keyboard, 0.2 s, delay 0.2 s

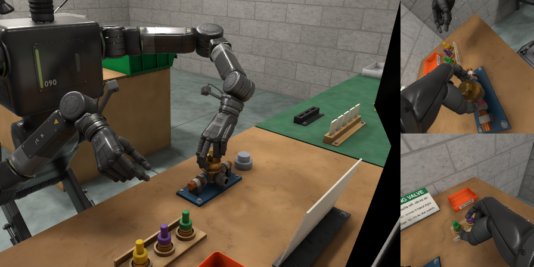R -116 401 689, 76 64 5, 6 0 -100, 19, tips 15 23 124, 15 70 125, 6 44 75, -10 40 66, -22 39 59. L 44 472 884, 0 100 1, 58 -1 81, 62, tips 15 -8 125, 24 -85 125, 6 -85 125, -10 -40 66, -22 -39 60. Base. Camera 563, 1 40 91, 100 -2 0

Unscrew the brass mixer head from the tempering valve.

L> e26
